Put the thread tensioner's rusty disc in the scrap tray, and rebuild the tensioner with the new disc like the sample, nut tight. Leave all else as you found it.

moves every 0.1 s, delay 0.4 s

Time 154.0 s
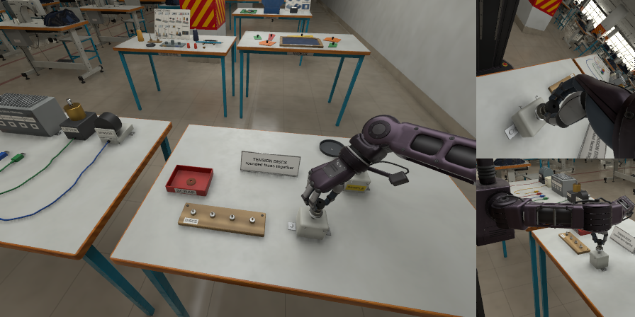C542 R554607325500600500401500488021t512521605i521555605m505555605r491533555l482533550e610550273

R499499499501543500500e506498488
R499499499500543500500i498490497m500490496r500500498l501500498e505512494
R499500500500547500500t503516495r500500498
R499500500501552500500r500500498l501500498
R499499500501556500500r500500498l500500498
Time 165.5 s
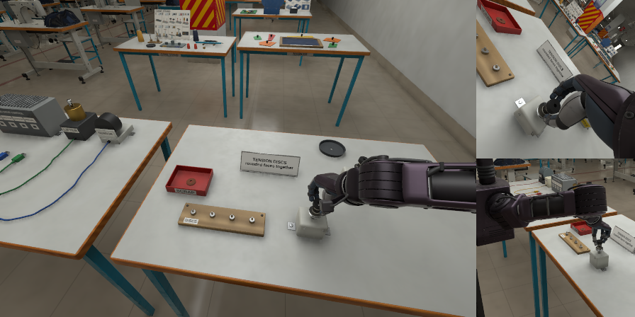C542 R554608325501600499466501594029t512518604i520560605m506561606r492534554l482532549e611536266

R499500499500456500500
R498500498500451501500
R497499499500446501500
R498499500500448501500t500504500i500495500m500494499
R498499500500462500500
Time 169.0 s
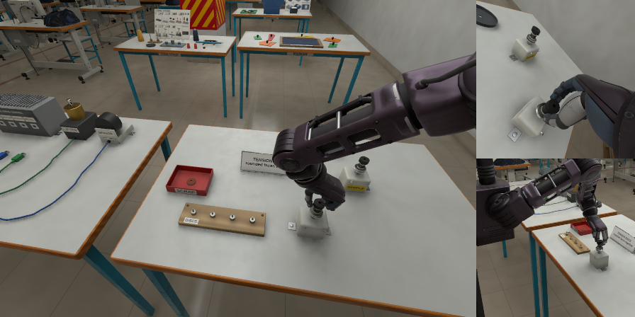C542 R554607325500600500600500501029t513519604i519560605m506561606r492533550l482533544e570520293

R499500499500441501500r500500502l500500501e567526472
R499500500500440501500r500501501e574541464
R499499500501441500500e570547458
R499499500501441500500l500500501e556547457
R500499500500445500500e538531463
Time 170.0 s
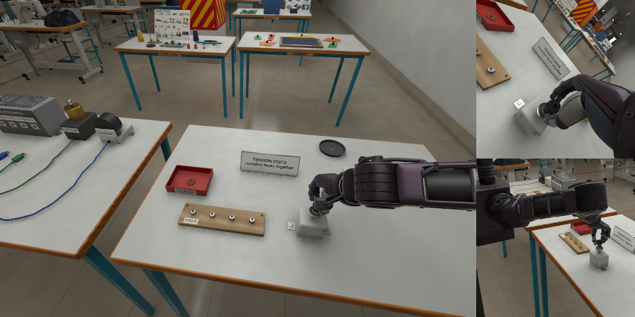C542 R554607325501600499472501596029t513518604i520560605m506561605r492534555l482533550e611537266

R500500500500458500500e504535506
R499500499500453500500
R498499499500448501500
R497499499500444501500t500503500i500497500m500497500
R498499500500456501500t500505500i500495500m500495500
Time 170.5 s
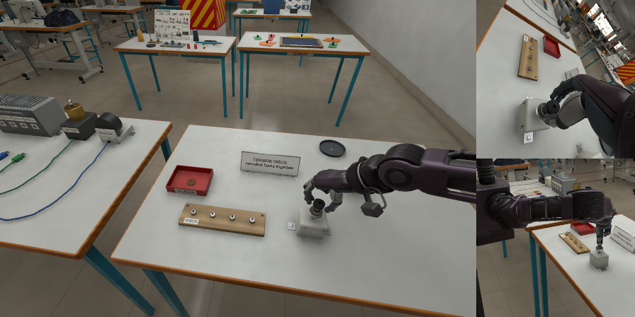C542 R554607325501600500418501557029t513518604i520560605m506561605r492534555l482533550e613545265

R498500500500476500500
R499500499501508499500t500499500i500495500m500495500e504496494
R499500498501537499500i500495500m500495500
R500499498500552499500i499500500m500495500
R500499499500553500500t500506499i499498499m499498499e516485471
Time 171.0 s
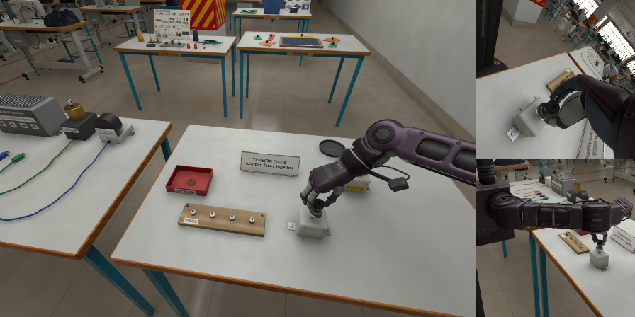C542 R554607325499600500401499483025t513520604i520558605m506559605r492534555l482533550e608551275

R500500500500549500500t501513497i499495498m499495497r500500498l501500498
R500500500501546500500t501518495i499491497m499491496e507488484
R499500499501543500500r500500497e506500489
R499500499500544500500i498491497m500490496l500500498e504510495
R500500500500548500500r500500498
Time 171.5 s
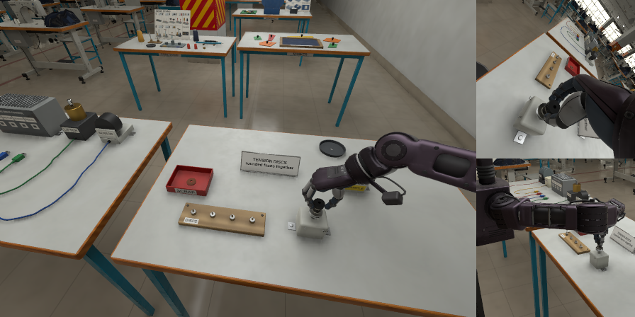C542 R554607325501600499410501543021t513521604i520555605m506556606r492534555l482533550e614546265

R500499500501553500500r500500498l500500498
R500499500501556500500r500500498l501500498
R499499500500559500500e473487539
R498500499500561500500r500500498l500500498e458464547
R499500499500561499500e442442547
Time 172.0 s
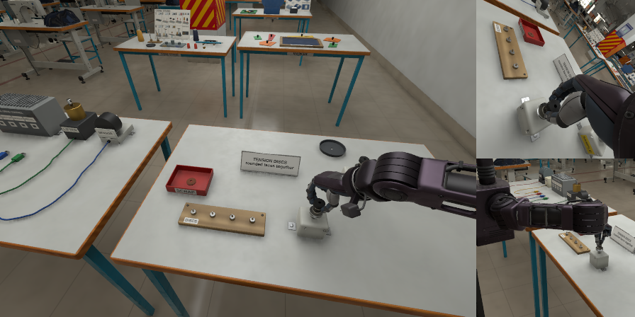C542 R554607325501600499467501594018t513524604i520554605m506556605r492534552l482533547e614547265

R500499498500561499500e431439540
R501499498500561499500t502515496i499491498r500501498l500501499e430451531
R500499498500561499500t501513496i499492498m499491497l500501499e438469523
R500498498500555500500t501509498i499495499m499494498r500500499e451483516
R499499498500538500500t500502500i499499500m500499500r500499501l500499500e469492510
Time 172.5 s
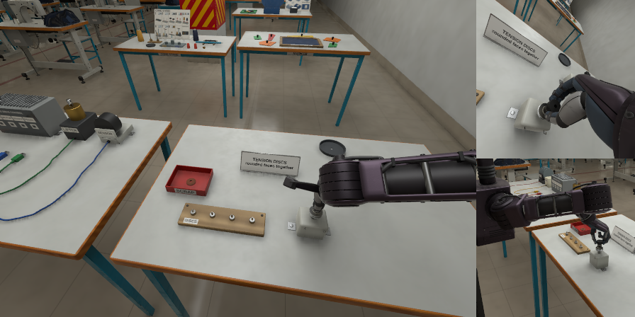C542 R554607325499600500563501578018t513523604i520554605m506556605r492534549l482533545e591530285

R499499498500519500500t499499500i500502500m500502500l500499501
Rt499497500i500504500m501504500
hold
R498499499500500500500m500503500
Ri500501500r500500501
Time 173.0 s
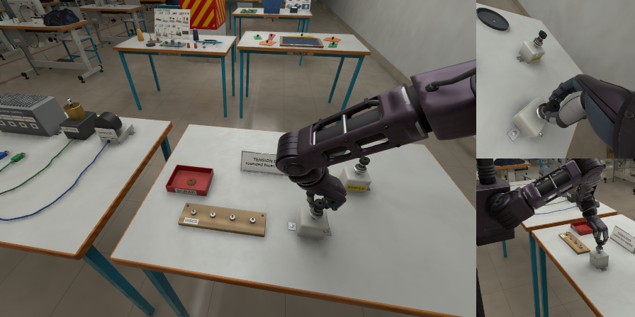C542 R555607325500600500600500503020t513522604i520555605m506556606r492534548l482534544e571521292

R498500500500499500500t500499500i500502500r500500503l500500501
R499500500500484500500e495488495
R500500499500464500500t500499500l500500503
R499499498500450500500i500501500r500500502
R499499498500446500500l500500503e534497482
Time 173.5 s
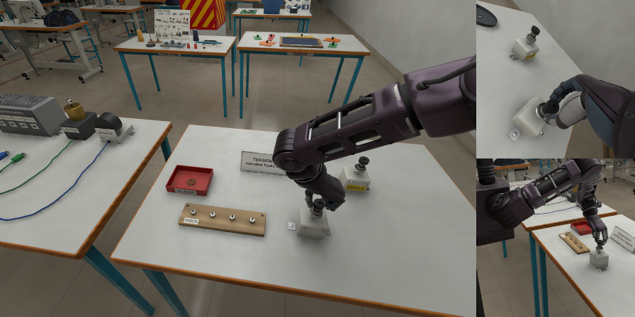C542 R554607325500600500600500500027t512519604i520559605m506560605r492533550l482533545e571521293

R499499499500445500500r500500503l501500503e551512479
R499500499500446500500e566529473
R499500499500446501500e572543465
R500500500501446501500t500502500i500498500m499497500e566548459
R500499500501457500500t500504500i500495500m499495500e546538466
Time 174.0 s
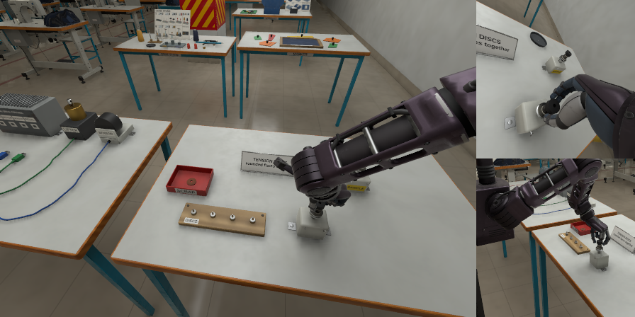C542 R554607325500600499569501572029t512519604i520560605m506560605r492533553l482533549e583518286

R500499500501475500500m500495500
R499499501500505500500t500504500i500495500m500495500e505517500
R498500500500534500500i500500499m500500499
R498500499500552500500t501505499i500497499m500497499e468493536
R498500499500558500500t502512497i499494498m500493497r499501498l500500498e449470541
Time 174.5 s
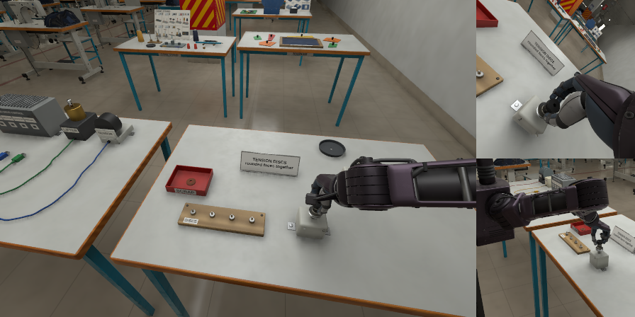C542 R554607325500600500500500600023t512522604i520558606m505557606r492533555l482533550e607535271

R499499500500558499500t503518494i498490498m500488496r500500497e440460536
R500499499500558499500t503518494i498490498e438464529
R500499499500559499500t503519494m499488496r500500498l501500498e442473523
R500499499500559499500i499490497m499488495r500500498e449482518
R499498499500542499500r500500498l500500498e466491511
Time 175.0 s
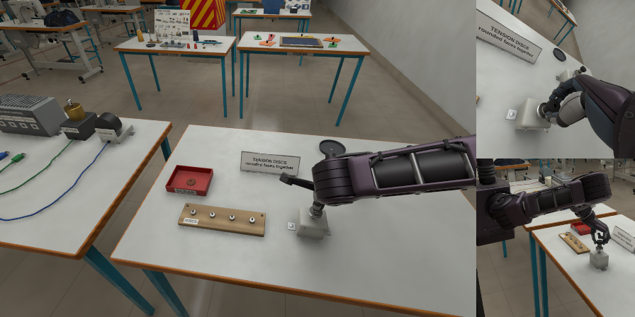C542 R554607325499600499570501571019t512524604i520555605m506556605r492534553l482533549e591529285

R499498499500520499500r500500498l500500498
R499499498500505500500t505517495i498493498m499490496r500500498
Rt506519494i498492498m499489496r500500498l500500498
Rt506519493r500501498
Rt504513496i498494498m500492497r500501499
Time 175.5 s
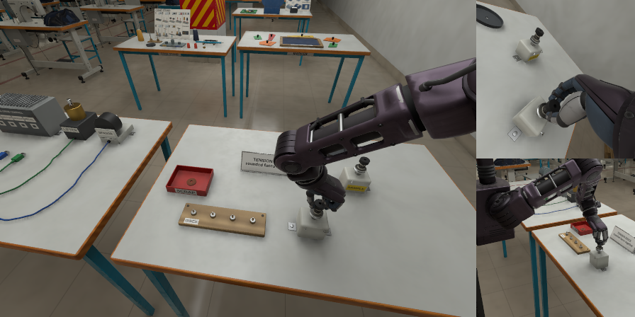C542 R554607325500600500600500501018t510524604i521554605m506556605r492533550l482533546e571521292

Rt500503499i500498499m500498499r500500501l500500501
Rt499498500i500501500m500502500
Rt500496500i500503500m500504500
Rt500494500i500507500m500506500r500500501
R499499499t501492500i499510500m500507500r500500503l500500502
Rt502494500i499508500l500500503
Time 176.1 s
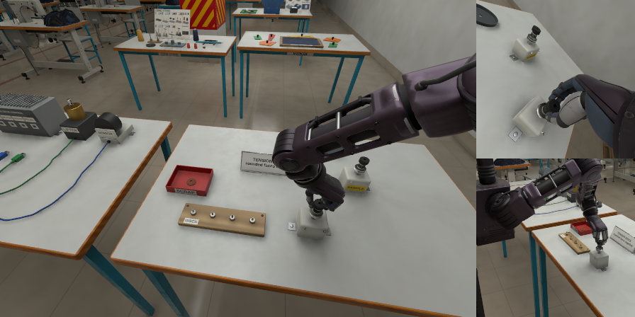C542 R554607325500600500600500500020t510522604i521555605m505557606r492534549l482533545e571521293

Ri499503500r500499503
Rr500500502l500500502
R499499499
R499497499500498500500r499501502l500500502
R499491499500491500500e496486493
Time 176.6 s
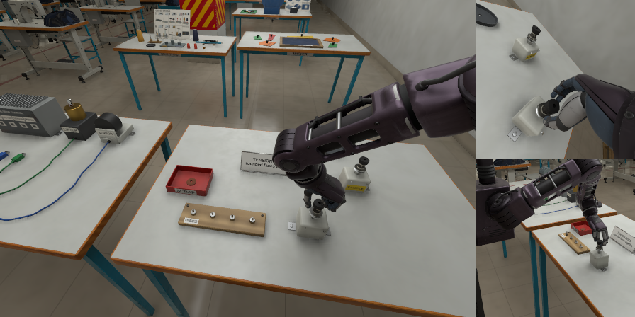C542 R554607325500600500600500500038t512514604i520565605m505565606r492533553l482533548e571521293

R499485499500484500500e495478488
R499481498501481499500r500500501e500478485
R498480497501481498500e503481485
R497479495503482495500e493477485
R495477492504484491500e482472485
R493476490505485489500e480474485
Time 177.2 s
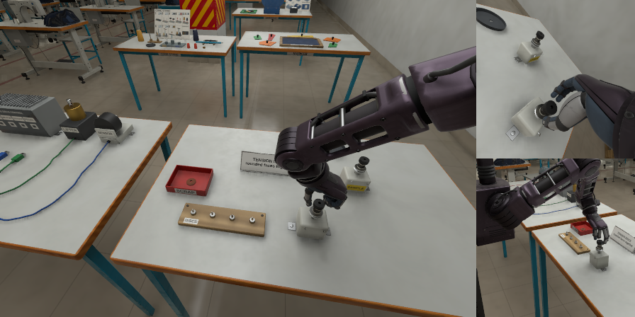C542 R554603325500600500599500515038t512514604i520565605m505565606r491534555l482533550e570514289

R493476489506485488500
R494477488506485489500
R495477488506485489500
R495477489506486489500
R495480491505488490500
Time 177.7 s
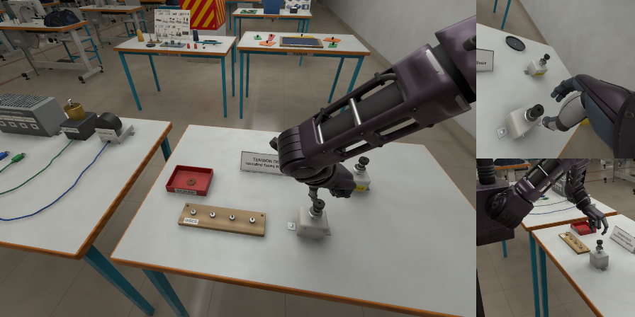C542 R553592322511599507589487543038t512514604i520565605m505565606r492534555l482533550e564502281

R496488494503492494500
hold
hold
hold
hold
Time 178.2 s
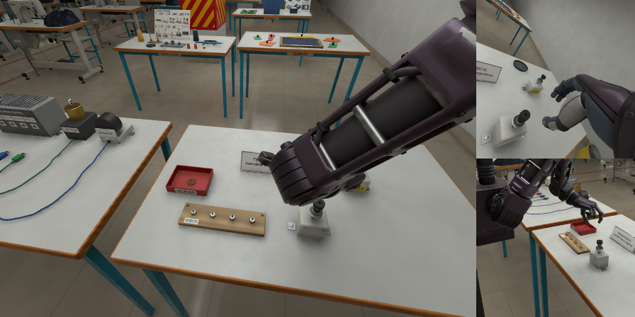C542 R552581318526594521573466560038t512514604i520565605m505565606r492534555l482533550e560495274

hold
hold
hold
hold
hold
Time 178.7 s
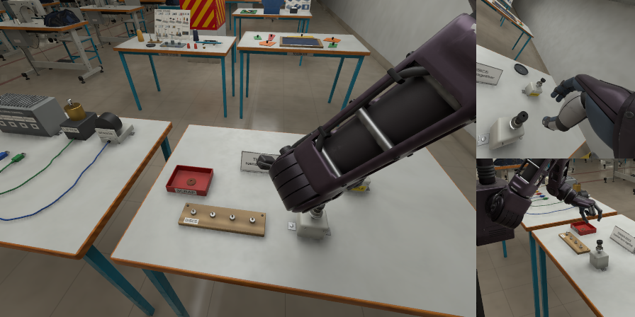C542 R551581317526594522572466561038t512514604i520565605m505565606r492534555l482533550e560495274

hold
hold
hold
hold
hold
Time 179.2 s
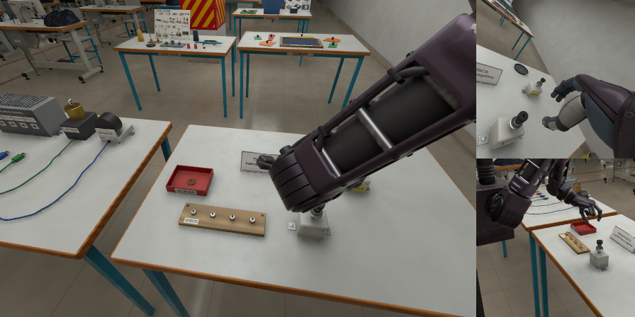C542 R551581317526594522572466561038t512514604i520565605m505565606r492534555l482533550e560495274

done
